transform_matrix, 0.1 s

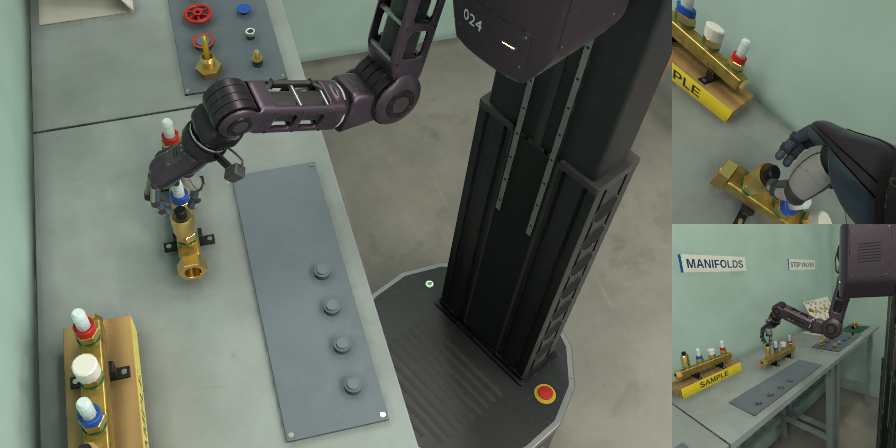R 484 -235 146, 0 0 -100, 88 -48 0, 23, tips 12 21 104, 20 57 105, 5 57 105, -9 34 55, -18 32 50. Base. Camera 786 499 1123, -38 -46 -80, -77 63 0
matrix: 0.484 0.875 0.002 0.484 0.875 -0.484 0.000 -0.235 0.001 0.002 -1.000 0.146; gripper: 0.023; thumb: 0.012 0.021 0.104; index: 0.020 0.057 0.105; middle: 0.005 0.057 0.105; ring: -0.009 0.034 0.055; little: -0.018 0.032 0.050
base: 0.000 0.000 0.000

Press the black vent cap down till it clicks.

matrix: 0.484 0.875 0.002 0.484 0.875 -0.484 0.000 -0.235 0.001 0.002 -1.000 0.137; gripper: 0.024; thumb: 0.012 0.020 0.104; ring: -0.009 0.034 0.056
